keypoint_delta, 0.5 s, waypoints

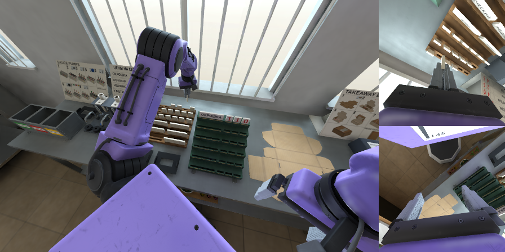R 197 313 24, 0 100 0, -73 0 68, 94. L -16 489 643, -5 99 14, -98 -2 -22, 7. Base. Head 43 51. Camera 694, 0 78 63, 100 0 0

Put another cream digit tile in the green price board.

R500500500500500499500500499 L621454414545502498524499462 B500500500
